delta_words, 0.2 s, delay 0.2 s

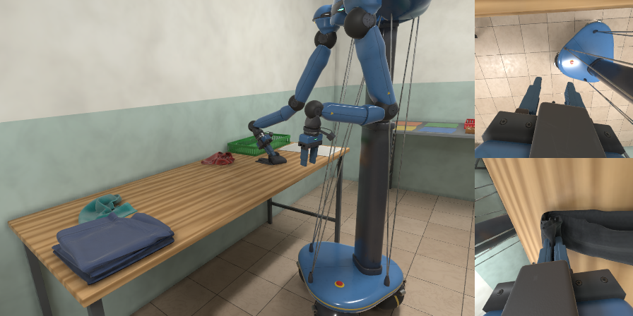R 197 453 1739, 47 77 -43, -56 64 52, 8. L 285 344 1176, -7 99 11, 81 -1 59, 45. Base. Camera 505, -1 26 97, 100 5 0

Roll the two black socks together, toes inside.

R left 7 down 9 away 6 tipnear 2 ccw 2 tipright 2 close 2 L right 0 B500500500
